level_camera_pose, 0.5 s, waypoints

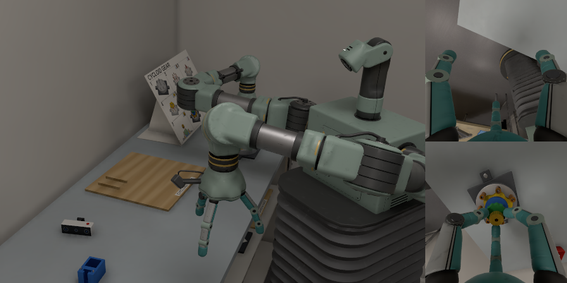R 142 750 1733, 0 100 -1, -35 1 94, 31, tips 0 -24 147, 21 12 146, -20 11 146. L 35 611 880, 0 100 0, -56 0 83, 142, tips 0 82 147, 71 -41 147, -71 -41 147. Base. Camera 842, 1 42 91, 100 -3 0
R536687683500600499465501594031t500500500i500500500m500500500 L509653470500600500444500583142t500500500i500500500m500500500 B500500500

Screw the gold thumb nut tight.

R536687683500600500400500497033i500501500m499501500
